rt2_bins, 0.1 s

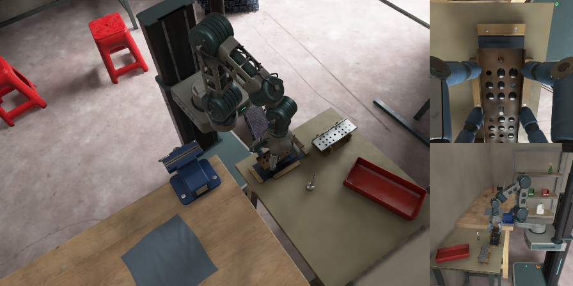R 444 23 943, 0 0 -100, -65 76 0, 78, tips 0 -49 157, 48 0 157, 0 48 157, -49 0 157. Base. Camera 777 -375 1874, -47 24 -85, 58 81 -10

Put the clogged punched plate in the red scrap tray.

0 128 128 128 128 128 128 156 128 125 130 132 128 131 128 132 131 124 128 131 128 128 128
